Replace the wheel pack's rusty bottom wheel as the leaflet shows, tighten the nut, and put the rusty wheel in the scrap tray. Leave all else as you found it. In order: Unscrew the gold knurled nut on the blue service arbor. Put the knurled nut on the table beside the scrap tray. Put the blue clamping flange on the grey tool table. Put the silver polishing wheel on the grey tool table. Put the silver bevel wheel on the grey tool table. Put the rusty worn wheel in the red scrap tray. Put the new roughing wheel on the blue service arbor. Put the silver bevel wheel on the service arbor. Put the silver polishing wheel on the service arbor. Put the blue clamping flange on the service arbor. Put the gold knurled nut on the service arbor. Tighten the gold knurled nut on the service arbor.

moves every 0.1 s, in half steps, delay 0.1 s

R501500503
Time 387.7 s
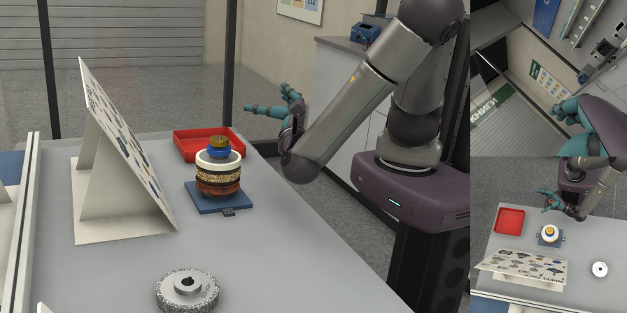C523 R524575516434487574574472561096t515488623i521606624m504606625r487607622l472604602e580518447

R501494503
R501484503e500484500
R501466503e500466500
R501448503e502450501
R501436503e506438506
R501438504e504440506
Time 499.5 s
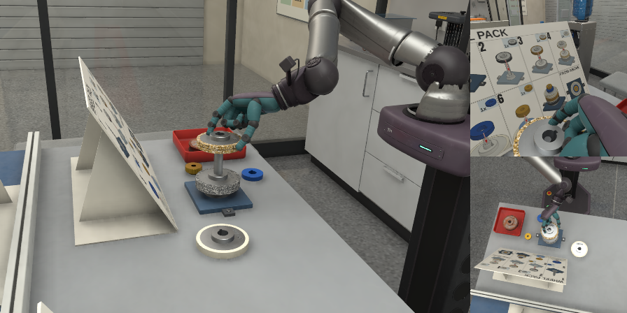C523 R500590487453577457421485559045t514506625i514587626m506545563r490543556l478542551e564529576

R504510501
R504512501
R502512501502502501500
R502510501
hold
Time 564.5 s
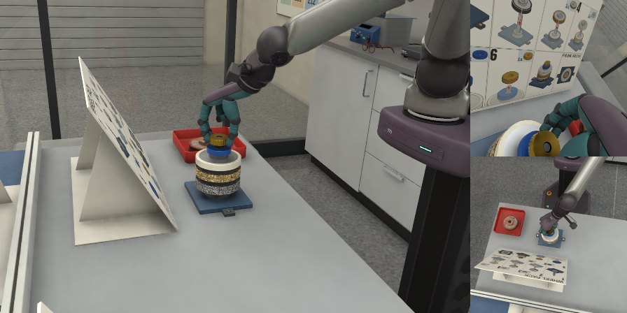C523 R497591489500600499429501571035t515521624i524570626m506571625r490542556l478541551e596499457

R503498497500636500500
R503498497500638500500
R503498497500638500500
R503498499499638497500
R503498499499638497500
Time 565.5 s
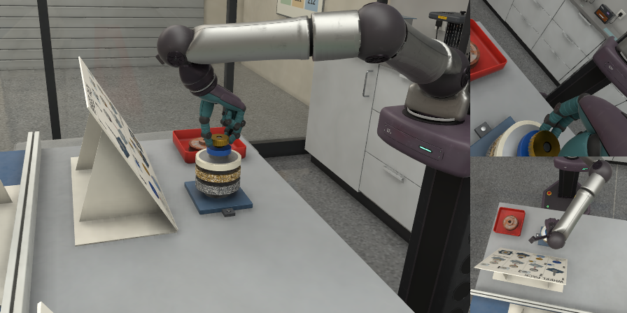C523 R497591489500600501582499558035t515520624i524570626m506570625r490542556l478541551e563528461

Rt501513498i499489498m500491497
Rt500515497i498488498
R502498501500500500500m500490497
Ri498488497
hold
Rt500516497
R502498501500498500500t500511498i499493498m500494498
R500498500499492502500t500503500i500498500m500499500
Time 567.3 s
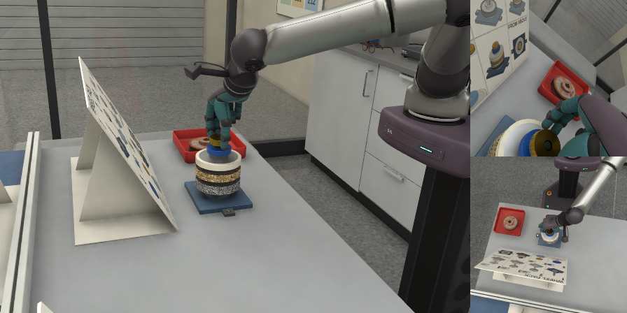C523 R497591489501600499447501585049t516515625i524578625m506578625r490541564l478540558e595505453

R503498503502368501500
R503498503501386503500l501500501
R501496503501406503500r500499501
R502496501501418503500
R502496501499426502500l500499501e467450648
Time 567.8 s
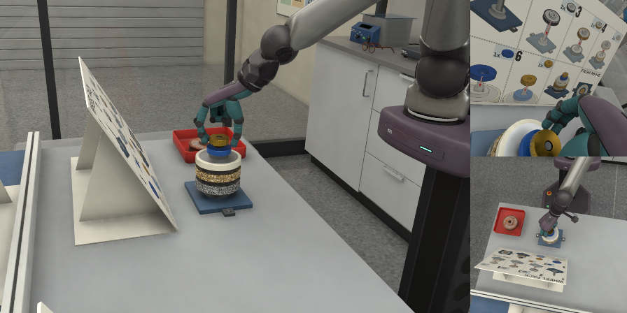C523 R497591489501600500402501520049t516515625i524578625m506578625r490540566l479540559e592482482

R501496503499434502500
R501496504499440502500
R501496503499442502500e471486632
R501496503499442502500
R501496503499434502500e469506625
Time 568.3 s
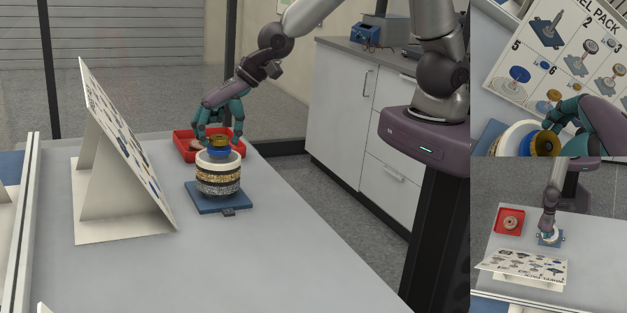C523 R497591489501600501404501474049t516515625i524578625m506578625r490540566l478539560e585477510

R501496503500426500500e467516620
R501496503497418501500
R502496501497406501500e458540610
R502496501497388501500
R500496500498372499500
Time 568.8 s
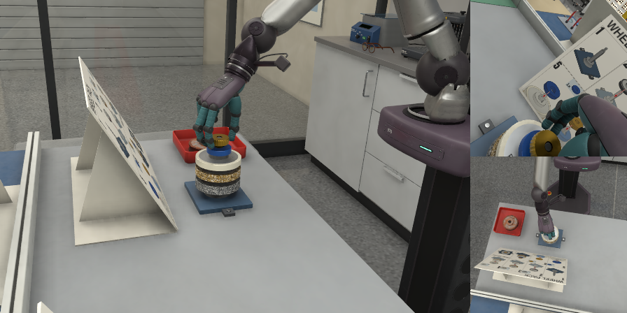C523 R497591489500600501431501428049t516515625i524578625m506578625r490540566l478539560e579481530

R499498502498364499500
R501500503498362499500
R503502503498362499500
R504502501500362500500
R504502501501362498500
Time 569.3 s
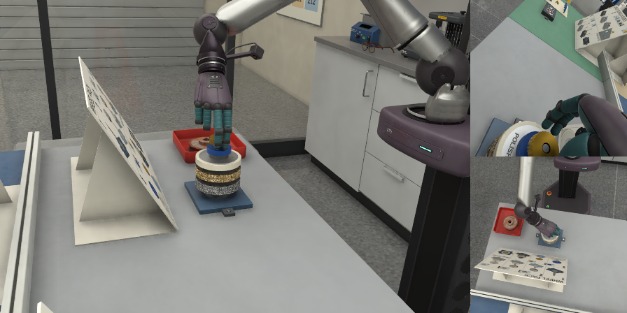C523 R497590489499600500533500406049t516515625i524578625m506578625r490540566l478539560e559501541

R504500501503360499500
R504500501503360499500
R504500501503386499500
R504500499501430498500
hold
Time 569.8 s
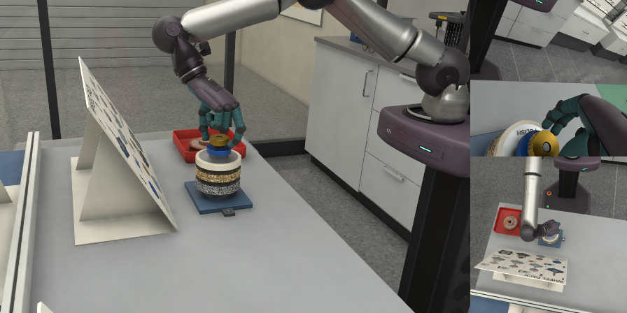C523 R497591489500600500594500467049t516515625i524578625m506578625r490540566l478539560e547514529

hold
hold
hold
hold
Rt499505500i500495500m500495500
R502498501500502500500
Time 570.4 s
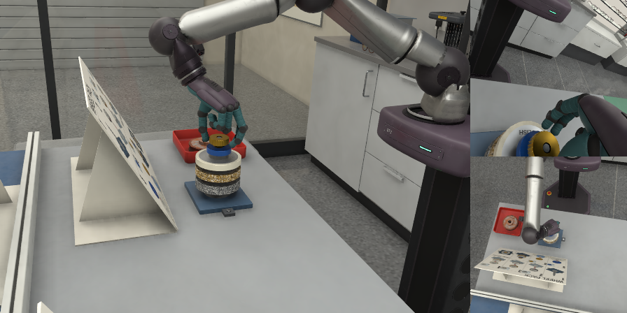C523 R497591489500600500595500470047t515516625i524577625m506577625r490540566l478539560e546515528

R502498501500504500500t500505500i500495500m500495500
R502498501500506500500t500499500i500495500m500495500
R502498501500508500500t500499500i500495500m500495500
R502500501500518500500i500495500m500495500
R502500501500554500500t500505499i500498499m500499499
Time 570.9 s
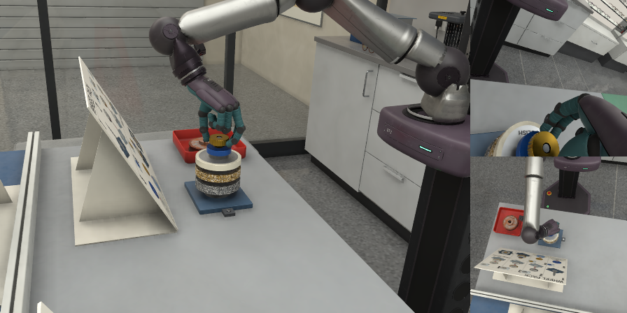C523 R497591489500600500594499465039t515517625i524570626m506570625r490540566l478539560e547515529

R501500503500594500500t501512498i499496499m500497499r500501498l501501498
R501498503500624500500t502518497i499493498m500494498r500500497
R501496503500636500500t503518497i499492498m500493498l501501497e571420556
R501496503499638502500i499490498m499491497r500500497
R503496503497638501500t504517497r500500497l501500498
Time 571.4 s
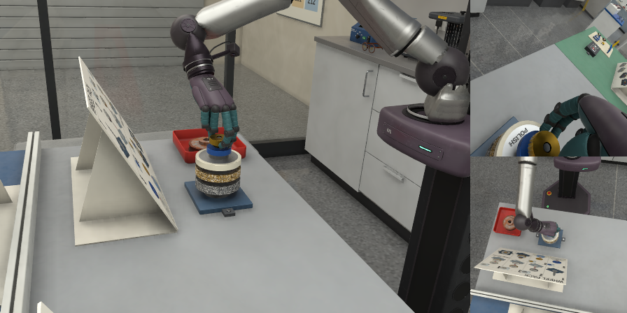C523 R497591489500600501538501407035t513520624i524570625m506570625r490540563l479540557e558502540

R503496503497638501500l500500498
R503498503497638501500r500500497l500500498
R504498501500638500500
R504498501500636500500r500501497l500501498
R504498501500618500500
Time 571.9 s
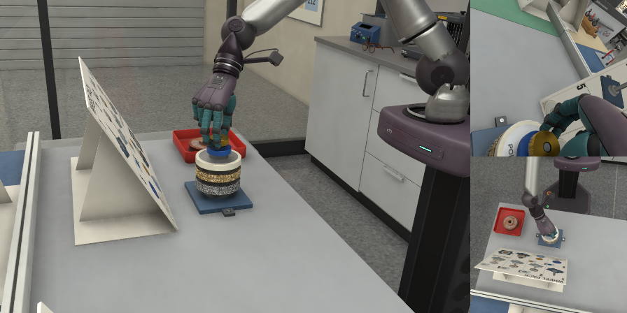C523 R497591489501600500441501419035t514520624i524570625m506570625r490540559l478540554e575484535

R506498502499596502500
R506498502501580503500r500501498l500501498
R506498500501572503500e536478383
R504498499500566500500
R504498499500562500500i498489497r500502499e531496373
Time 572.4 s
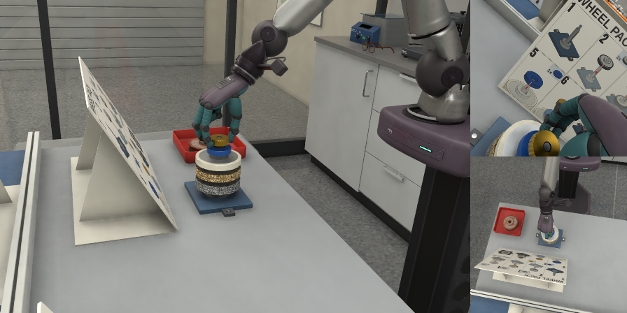C523 R497591489500600500405500470035t514521624i524571626m506570625r490542556l478542551e584478513

R504498499500560500500
R504498499502558501500e535516364
R505498498500564500500
R505498498500572500500e538544348
R505498498500580500500
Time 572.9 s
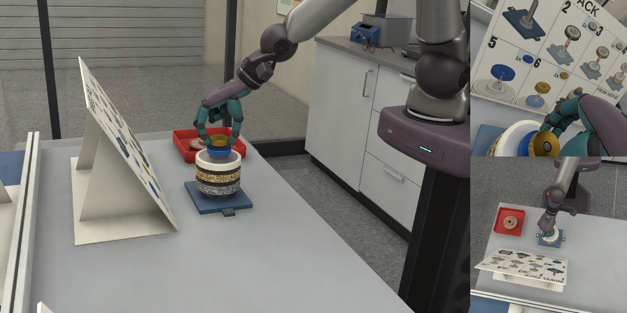C523 R497591489501600499401501516035t514521624i524571625m505571625r490543556l478542551e591481485

R503498499502590501500
R503498499502608501500e527612338
R503496497503624499500
R503498497503634499500
R501498496501636498500
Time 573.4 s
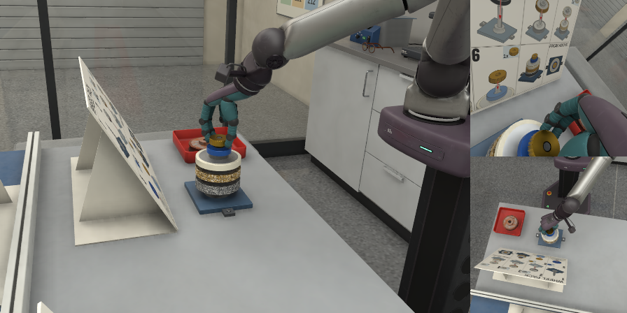C523 R497591489500600499443501582035t514521624i524571625m505570625r490543556l478542551e595503454

R501498496500636500500
R503498499500638500500
R503498499501638498500
R503498499499638497500
R501500498499636497500
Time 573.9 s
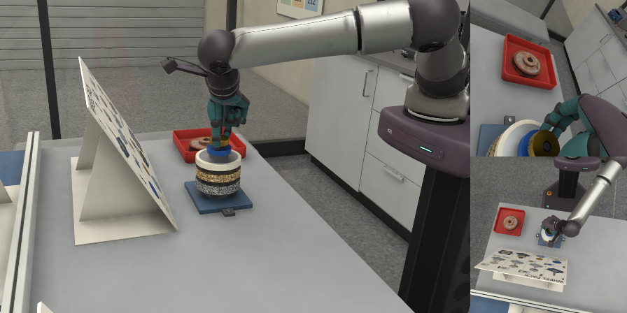C523 R497591489499600500531500595035t515521624i524571625m505571625r490543556l478542551e581520450

R503498499498620499500
R502498501499578497500
hold
hold
R502498501498502499500
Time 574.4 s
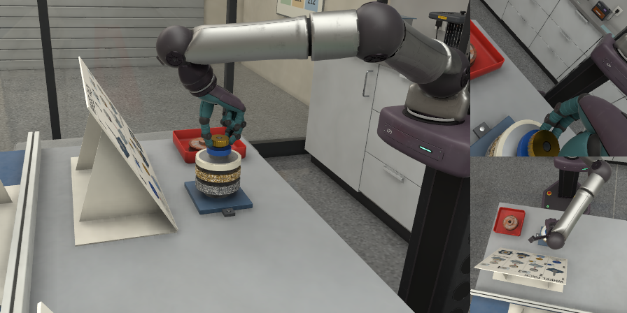C523 R497591489500600501582499557035t515521625i524571625m505570625r490543556l478542551e563528461

hold
R502498501498498499500t500510498i499493499m500495499
R502498501500492500500t500502500i500499500m500499500
R502498501499472502500t500498500i500502500m500502500e518502479
R502498501499434502500t500496500i500504500m500504500
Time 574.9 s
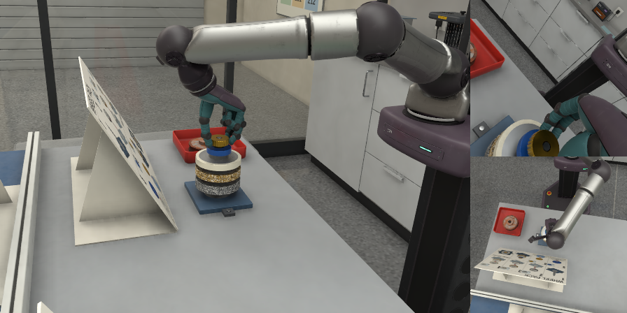C523 R497591489500600500581500559037t516520625i524572626m505571625r490543556l478542551e563527461

R502498501499396502500t499494500i500506500m500507500r500499501l500499501
R502498501502372501500t499496500i500505500m501507500r500499502l500500503
R502496501502364501500m501504500r500498506l501498505
R501496503504362501500i500501500r500499504l501499503
R501496503502362501500r500498506l501498504
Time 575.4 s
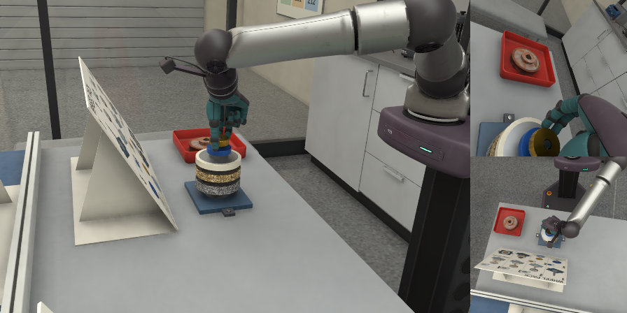C523 R497591488500600499504501600049t515515625i524579626m506579625r490541561l478540555e584517450

R501498503504362501500t500501500r500499505
R503498503501362503500l501499503
R503500503501362503500l500500502
R503500503501370503500r500500501
R503498503501390503500
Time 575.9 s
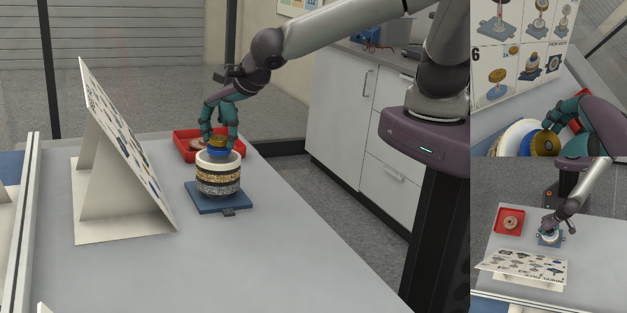C523 R497591489502600500417501556048t515515625i524579626m506579625r490540566l479539559e596493464

R501496503499410504500
R501496503499422502500e468434646
R501496503499428502500
R501496503499434502500e466466639
R501494504499440502500
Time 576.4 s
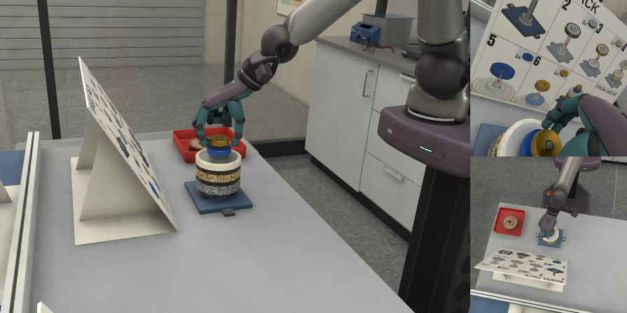C523 R497592489501600501400501498048t515516625i524579626m506579625r490540566l479539559e589479495

R501494504499442502500
R501496503497442501500e470498628
R501496503497436501500
R499496502498426499500e468518618
R499496502498418499500
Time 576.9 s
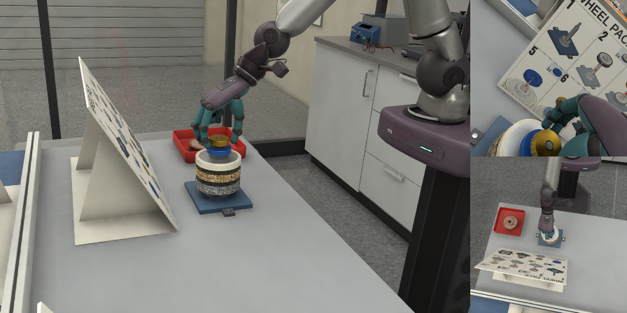C523 R498592489500600501412501453048t515516625i524579626m506579625r490540566l479539559e582479521

R499496502498404499500
R500496500497388501500
R499496502497372501500e432568582
R501498503496366499500
R501500503499362497500
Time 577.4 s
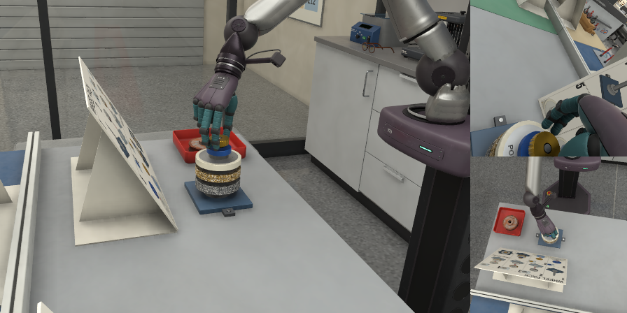C523 R497591488499600501476501403048t515516625i524579626m506579625r490540566l479539559e570490540

R503500503499362497500
R503500503501362498500
R503500503501362498500
R504500501501362498500
R504500501501364498500
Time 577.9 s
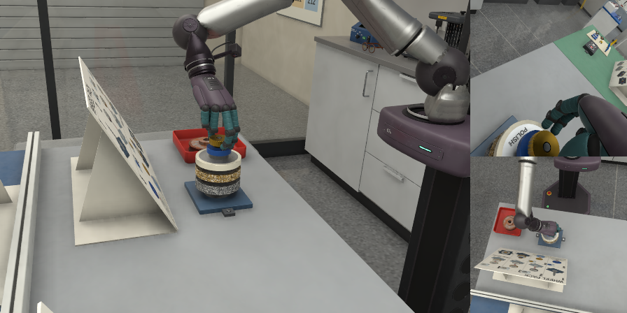C523 R497591489499600500563500422048t515516625i524579626m506579625r490540566l479539559e555505539

R504500501503392499500
R504498501503436499500
hold
hold
hold
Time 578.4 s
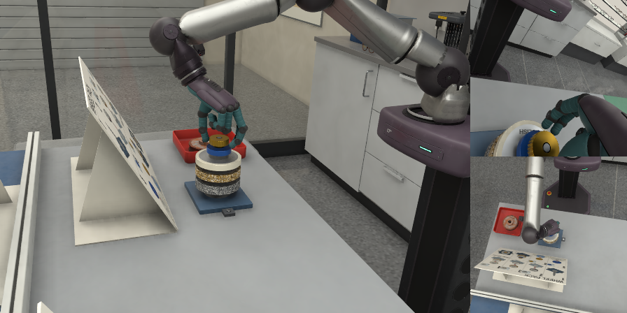C523 R497591489500600500595500470048t515516625i524579626m506579625r490540566l479539559e547515528

Rt500501500i500498500m500499500
Rt500505500i500494500m500495500
R502500501500502500500m500495500
R502500501500504500500t500505500i500494500m500495500
R502500501500506500500t500500499i500494500m500495500
R502498501500508500500t500499500i500494500m500495500
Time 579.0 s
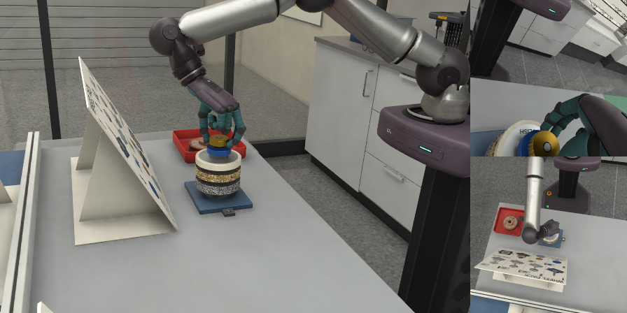C523 R497591489500600500595500468039t515519625i524572626m506573625r490540566l479539559e547515528

R502498501500518500500i500499500m500495500
R502498501500554500500t501509499i499495499m500497499
R502498501500596500500t502526494i498487496m499489496r500500498l500501498
R501498503500626500500t504540486i497479493m499482492r500500497l501500497
R501498503498638499500t505543483i497477492m499480491l501501497
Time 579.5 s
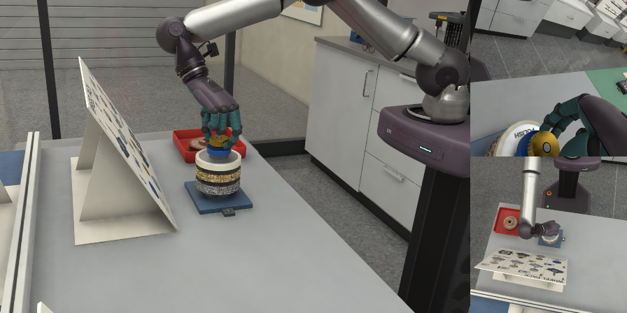C523 R497591489500600501571500429034t513520624i524569625m506570625r490540564l479540558e552509536

R501496503498640499500t507543483i497476492m500479491r500500497l501501498
R501496503497640501500r500500497l500500498
R504496501499640502500l500500498
R504496501499642502500m498479491r500500497l500500498
R504496501500642500500
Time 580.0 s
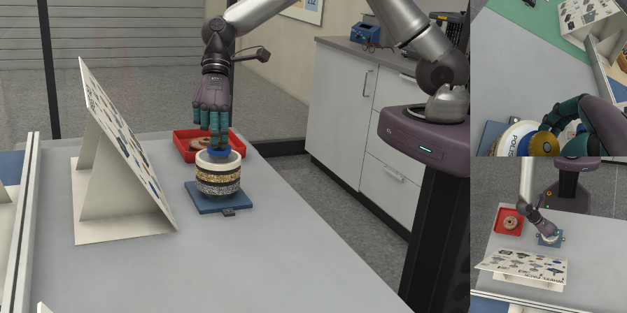C523 R497591488500600500486500401033t512521624i526568625m508570625r491540561l479540554e566494542

R505496504500638500500t510543482r500501497l500501498
R506496502499616502500
R506496502499592502500
R506498502499574502500t510542482r499501499l500501498
R504498499500568500500e530480388
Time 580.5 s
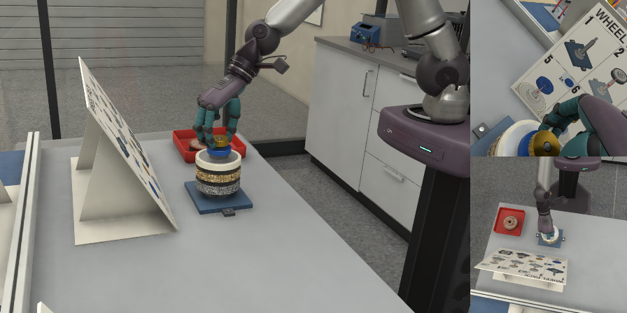C523 R497591489501600500415501448033t513522624i526569626m506570625r491541557l478541552e580480527

R504498499500564500500
R505498498500562500500t508542483i495475491r500501499
R505498498502560501500e535506364
R505498498502558501500
R505498498502560501500
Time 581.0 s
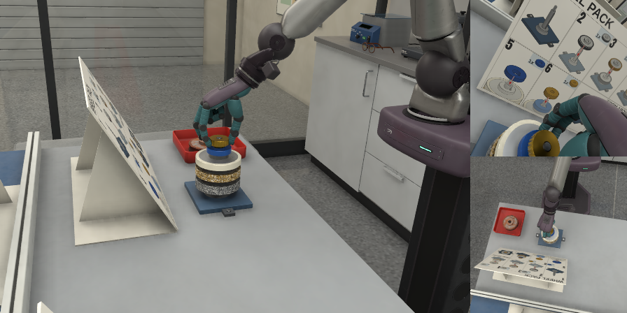C523 R497592489501600500400501497033t514522624i525570626m506570625r490542556l478542551e588478497

R505498498500570500500e537546345
R503498497500582500500
R503498497502594501500
R503498497502610501500e527618333
R504496495502616501500
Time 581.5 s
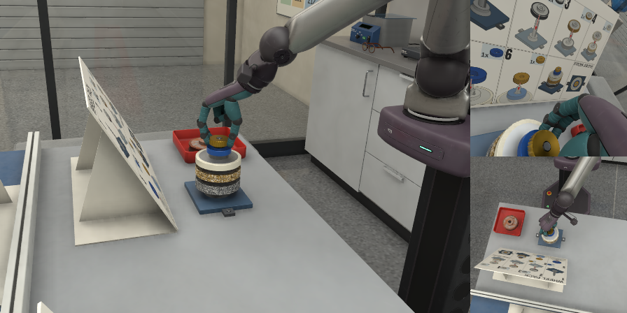C523 R497592489501600499417501555033t515522624i525570626m506570625r490542556l478542551e596493463

R502496494502586501500
hold
hold
hold
R501496496500502500500
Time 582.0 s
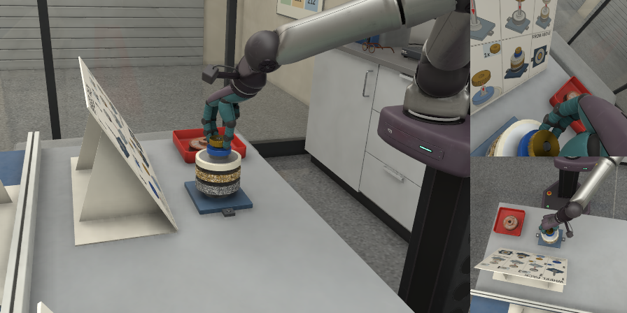C523 R497591489500600500443500582033t515522624i525570626m506570625r490542556l478542551e596505452

R503498497500514500500
R505498498500526500500
R505498498498536499500
R505498498498540499500
R503498497500540500500i495473490r500501500
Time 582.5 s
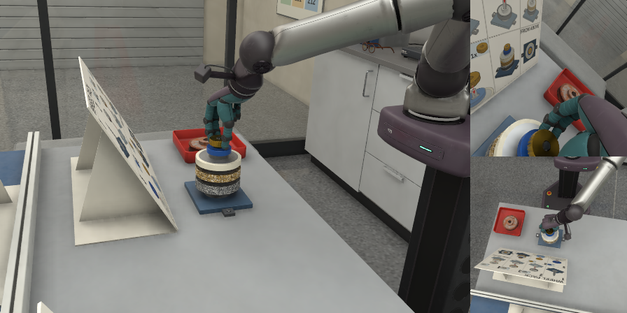C523 R497591489500600500456500590033t516522624i525570626m506570625r490542556l478542551e594508450

R503498497500536500500
R503498497500532500500
R503498497498528499500
R503498497498528499500
R503498497498528499500
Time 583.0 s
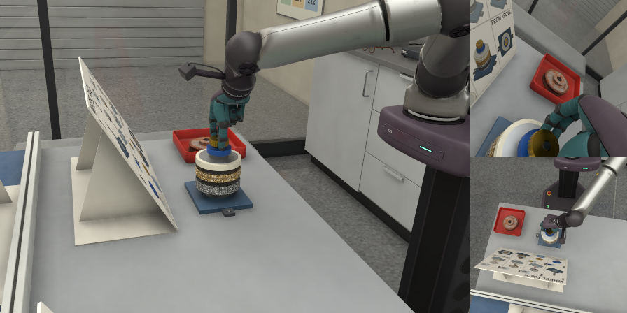C523 R497591489500600500482500598033t517522624i523571626m506569625r490543556l478542551e590514448

R503498497500528500500t504541483m500480492
R503498497501526498500
R503498497501520498500
R505498498499516497500
R505498498498512499500
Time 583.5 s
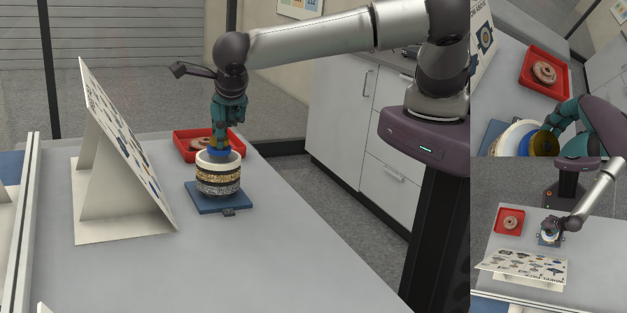C523 R497591489500600501499499600034t514522624i523571626m506570625r490543556l478542551e586518448

R505498498498510499500
R505498498500510500500
R505498498500510500500
R505498498498510499500
R505498498498510499500
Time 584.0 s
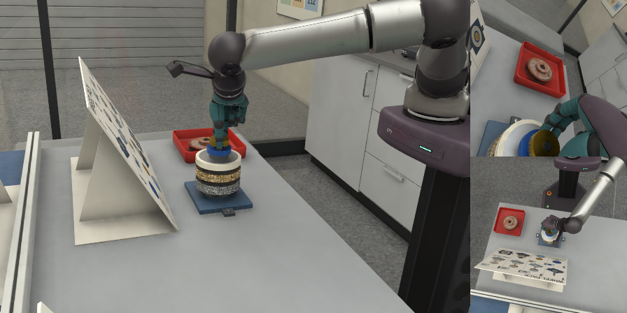C523 R497591489499600501505499600034t514522624i523571626m506570625r490543556l478542551e584519449

R505498498498510499500
R505498498500510500500
R505498498498510499500
R505498498499512497500
R505498498499516497500
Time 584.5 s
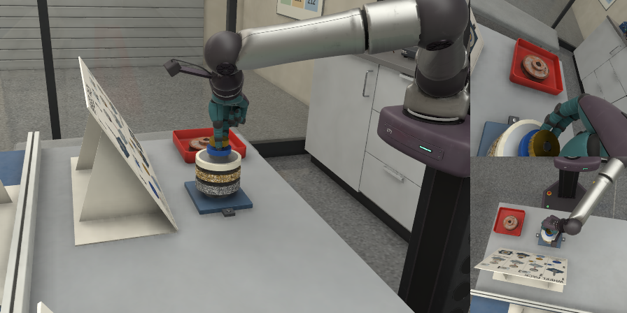C523 R497591489500600500512500599033t513522624i523571626m506570626r490543556l478542551e583519449

R505498498501520498500
R505498498500520500500
R507498498498516499500
R502498501500494500500
hold
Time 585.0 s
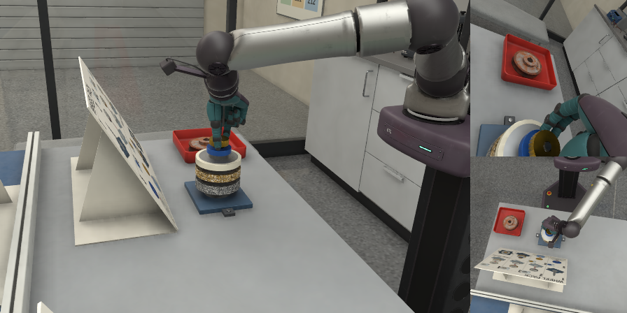C523 R497591489500600501521499598033t512522624i523570626m506570626r490543556l478542551e580521450

R502498501500492500500t510541483i497474491m499478491
hold
R502498501
R502498501498506499500
R502498501498514499500
R502498501498520499500
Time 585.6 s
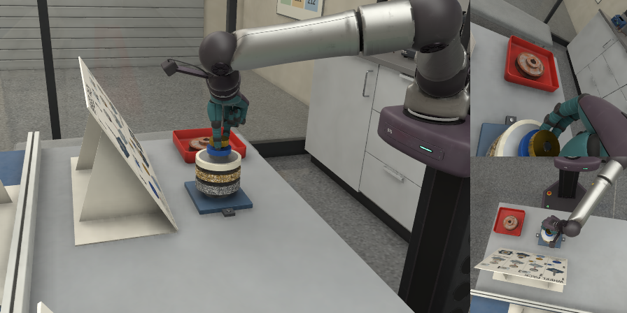C523 R497591489500600501518499598033t513522624i524570626m506570626r490543556l478542551e580521450

hold
hold
R504498501t512541483
hold
hold
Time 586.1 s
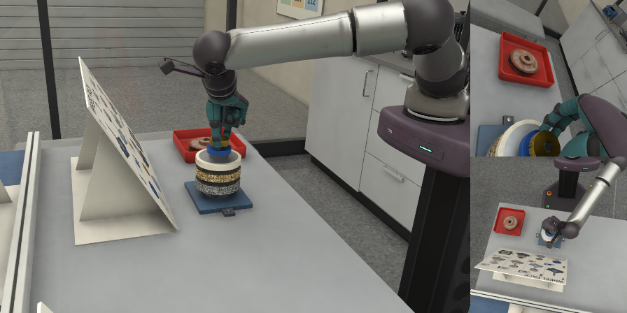C523 R497591489500600500525500597033t511522624i525570626m506570626r490543556l478542551e579521451

R504498501498506499500t513542483
R504498501498510499500
hold
hold
hold
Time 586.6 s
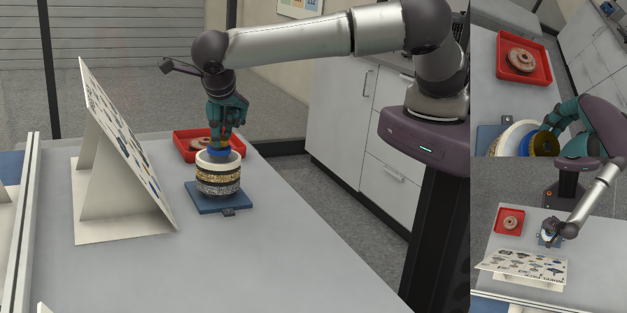C523 R497591489500600500528500596033t512522624i525570626m506570626r490543556l478542551e578522451

Rt510532490i497480494m499483494
Rt504512498i499493498m500494498
Rt500499500i500501500m500501500
Rt500497500i499504500m500503500
Rt500496500i499505500m500505500
Rt502491499i499509499m500510499r500498503l500498504
Rt502494500m500507500r500497504l500499503
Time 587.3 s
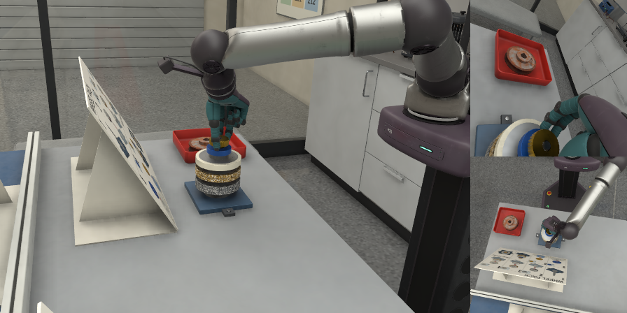C523 R497591489500600500529500596042t512518624i525575626m506575626r490543556l478542551e578522451

Rt502498500i499503500m500502500r500498507l501498506
Ri499499500m500498500l501499503
Rt501502500r500500504l500500502
Rr500500502l500500502
Rr500500502l500499502
R500498500r500500502l501499503
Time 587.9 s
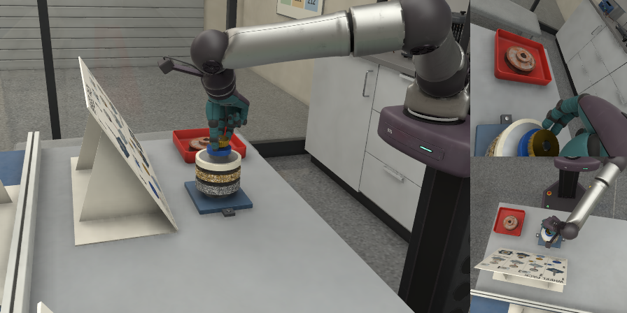C523 R497591489501600500529500596049t515515624i523579625m506579625r490540565l478539558e578522451

R500498500500494500500
R500498500500484500500
R501498503499452502500
R503498503499420502500
R504498501499396502500
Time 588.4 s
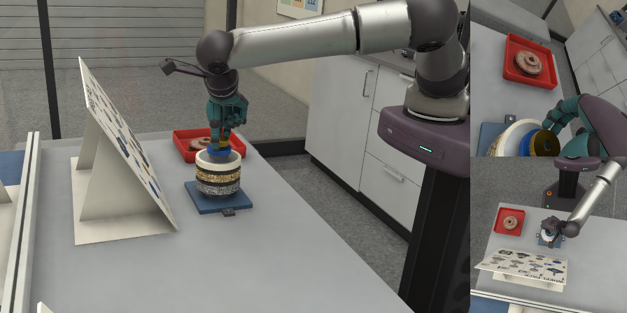C523 R497591489500600499507501600049t515515624i523579625m506579625r490540566l479539560e583518450

R504498501502388501500
R501496503502386501500
R501498503502384501500
R501498504501384503500
R501498503499390502500
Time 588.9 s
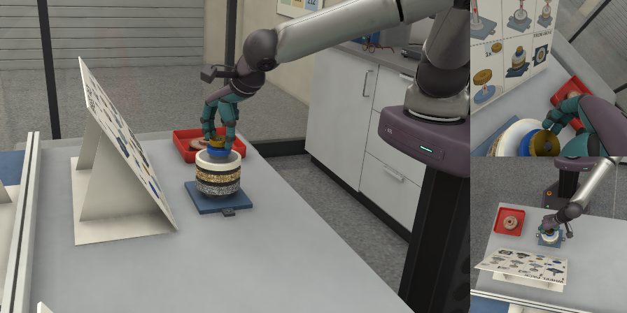C523 R497591489502600500430501571049t515515624i523579625m506579625r490540566l479539560e595499457

R501496503499424502500
R502496501499460502500
R502498501
hold
R501498503
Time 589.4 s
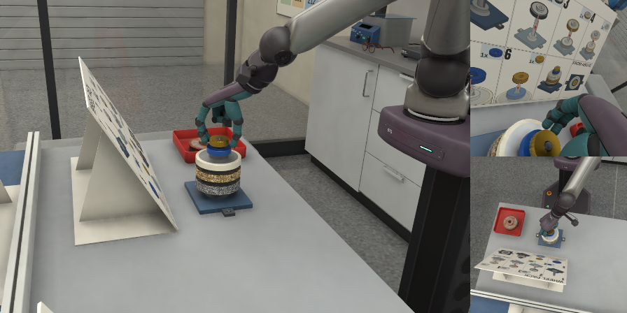C523 R497591489501600500410501543049t515515624i523579625m506579625r490540566l479539560e595489469

hold
hold
R501498504
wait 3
Rt500505500i500495500m500495500
hold
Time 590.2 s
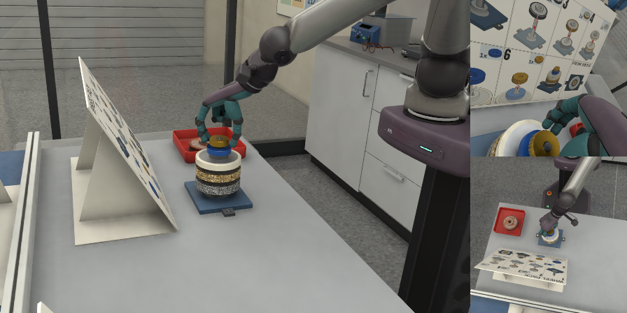C523 R497591489501600500410501543047t515516624i523578625m506578625r490540566l479539560e595488469

Rm500495500
Rt500504500i500496500m500495500
Ri500496500m500498500
Rt500499500i500496500m500500499
Rt501507499m500495499r500500499
Rt502524494i499490498m500487496r500500497l500501498
Rt503531491i498486497m499484495l501500497
Ri498486496r500500497l501500497
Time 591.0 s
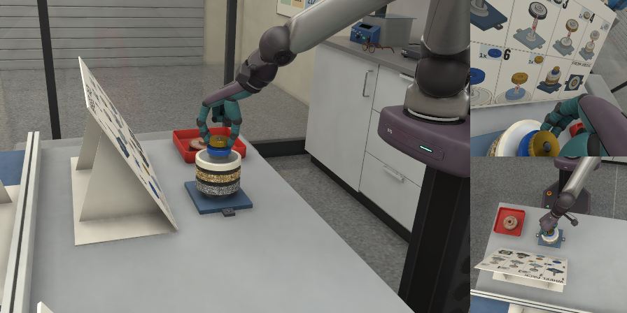C523 R497591489501600500410501543035t515522624i524572625m506572625r490540564l479539558e595488469

Rt503531490i498484496m499483494r500500497l501500497
Rt504533489i498483496m500482494r500500497
Rt505537486i498481494m500480492r500500497l500500498
Rt505539484i498480494m500479492r500500497l500500498
Rt505540484i498479494l500500498
Rt505541483r500501497l500501498
